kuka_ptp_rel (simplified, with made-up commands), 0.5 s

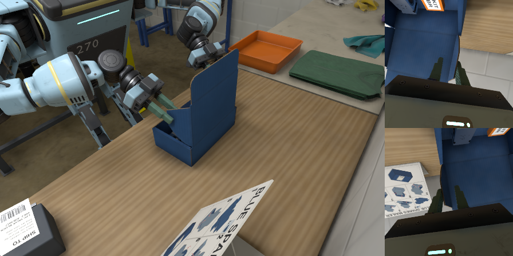R joints 107 40 -84 113 -154 66 -109, 633 -118 174, 84 19 -50, -23 97 -2, 28. L joints 111 39 -88 113 -152 64 -106, 634 114 174, 84 -20 -51, 23 97 1, 29. Torso joints 389. Base. Camera 1026 -458 595, -50 54 -68, 75 66 -4

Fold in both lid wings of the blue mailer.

R: PTP_REL {A1 0.05, A2 -10.06, A3 0.24, A4 -3.56, A5 -4.21, A6 19.82, A7 10.94}
R: GRIP(9.7)
L: PTP_REL {A1 -0.15, A2 -10.08, A3 0.47, A4 -3.77, A5 -3.31, A6 19.81, A7 10.94}
L: GRIP(9.3)
